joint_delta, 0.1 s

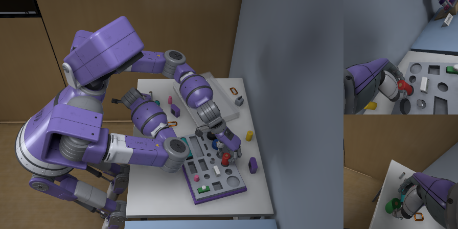R joints 96 -1 -100 124 35 -74 55, 224 195 75, 0 0 -100, 28 96 0, 50, tips 14 15 124, 24 79 125, 7 79 126, -10 40 66. L joints 102 19 -84 90 47 -63 46, 574 -56 86, 0 0 -100, -87 50 0, 24, tips 15 -26 124, 23 -65 125, 6 -65 125, -10 -43 56. Torso joints 380. Base. Camera 351 -761 1141, 1 66 -75, 100 -1 0

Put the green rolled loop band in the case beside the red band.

R498502497497497504498501t500500500i500501500m500500500r500500500 L497498499497497503500485t501489497i500505499m500505498r500500500 B500500500
